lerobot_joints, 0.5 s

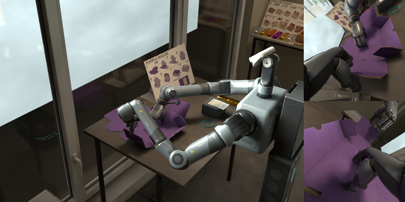R joints 64 22 -56 71 84 -61 -35, 616 81 18, 2 1 -100, 9 100 1, 74, tips 15 0 123, 28 91 125, 6 89 124, -17 92 121. L joints 34 45 -5 90 76 -91 -39, 614 298 110, 1 0 -100, -49 87 -1, 12, tips 17 -14 108, 25 -42 64, 6 -44 75, -13 -40 67. Torso joints 576. Camera -404 1477 1263, 51 -68 -53, -80 -60 0
{"right_j1.pos": 63.7, "right_j2.pos": 22.4, "right_j3.pos": -56.4, "right_j4.pos": 71.4, "right_j5.pos": 84.2, "right_j6.pos": -61.3, "right_j7.pos": -35.4, "right_grip.pos": 77, "right_thumb_x.pos": 14.9, "right_thumb_y.pos": -0.3, "right_thumb_z.pos": 122.9, "right_index_x.pos": 27.6, "right_index_y.pos": 90.7, "right_index_z.pos": 124.5, "right_middle_x.pos": 5.6, "right_middle_y.pos": 89.2, "right_middle_z.pos": 123.9, "right_ring_x.pos": -16.6, "right_ring_y.pos": 91.7, "right_ring_z.pos": 121.2, "left_j1.pos": 34.2, "left_j2.pos": 44.9, "left_j3.pos": -4.7, "left_j4.pos": 90.3, "left_j5.pos": 75.6, "left_j6.pos": -90.9, "left_j7.pos": -38.8, "left_grip.pos": 13, "left_thumb_x.pos": 16.7, "left_thumb_y.pos": -14.3, "left_thumb_z.pos": 108.0, "left_index_x.pos": 24.7, "left_index_y.pos": -42.2, "left_index_z.pos": 64.1, "left_middle_x.pos": 5.6, "left_middle_y.pos": -43.8, "left_middle_z.pos": 75.1, "left_ring_x.pos": -13.1, "left_ring_y.pos": -40.3, "left_ring_z.pos": 66.6, "t1.pos": 576.3}

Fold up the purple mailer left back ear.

{"right_j1.pos": 62.9, "right_j2.pos": 21.2, "right_j3.pos": -57.2, "right_j4.pos": 68.9, "right_j5.pos": 84.4, "right_j6.pos": -60.8, "right_j7.pos": -37.1, "right_grip.pos": 74, "right_thumb_x.pos": 17.3, "right_thumb_y.pos": 3.7, "right_thumb_z.pos": 124.0, "right_index_x.pos": 27.5, "right_index_y.pos": 90.9, "right_index_z.pos": 124.7, "right_middle_x.pos": 5.6, "right_middle_y.pos": 90.4, "right_middle_z.pos": 124.8, "right_ring_x.pos": -16.9, "right_ring_y.pos": 91.8, "right_ring_z.pos": 121.2, "left_j1.pos": 38.9, "left_j2.pos": 40.8, "left_j3.pos": -10.0, "left_j4.pos": 97.8, "left_j5.pos": 72.3, "left_j6.pos": -91.4, "left_j7.pos": -26.1, "left_grip.pos": 12, "left_thumb_x.pos": 17.4, "left_thumb_y.pos": -15.0, "left_thumb_z.pos": 107.6, "left_index_x.pos": 24.5, "left_index_y.pos": -42.2, "left_index_z.pos": 64.0, "left_middle_x.pos": 5.6, "left_middle_y.pos": -44.3, "left_middle_z.pos": 74.9, "left_ring_x.pos": -13.1, "left_ring_y.pos": -40.3, "left_ring_z.pos": 67.3, "t1.pos": 575.2}
